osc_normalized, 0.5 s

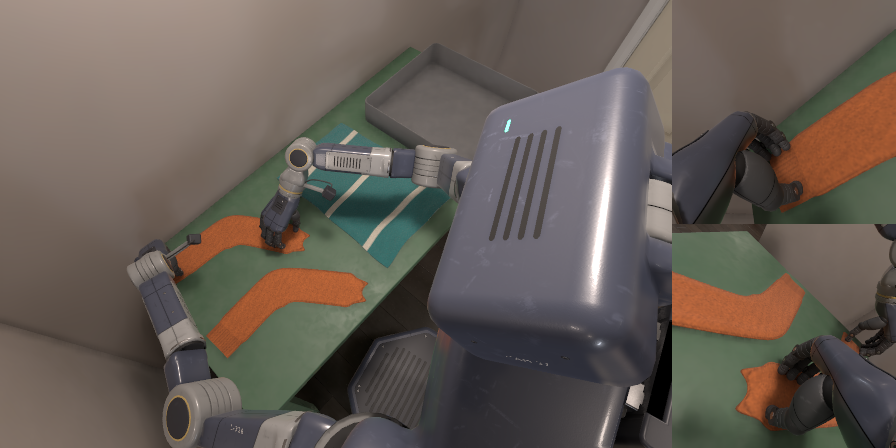R 517 -99 840, 0 5 -100, 10 99 5, 42, tips 15 19 125, 21 75 126, 4 75 126, -12 76 122, -27 78 109. L 729 121 841, 5 -1 -100, -96 27 -5, 42, tips 15 -19 125, 21 -75 126, 4 -76 126, -12 -76 122, -27 -78 109. Base. Camera 109 167 1707, 32 -36 -87, -84 -54 -8

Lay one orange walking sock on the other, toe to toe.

[-0.004, 0.004, -0.056, 0.001, -0.004, 0.013, 0.14, 0.000, 0.000, 0.000, 0.000, 0.000, 0.000, 0.000, 0.000, 0.000, 0.000, 0.000, 0.000, 0.000, 0.000, 0.000, -0.003, 0.000, -0.060, 0.000, 0.000, 0.000, 0.13, 0.000, 0.000, 0.000, 0.000, 0.000, 0.000, 0.000, 0.000, 0.000, 0.000, 0.000, 0.000, 0.000, 0.000, 0.000, 0.000, 0.000, 0.000]
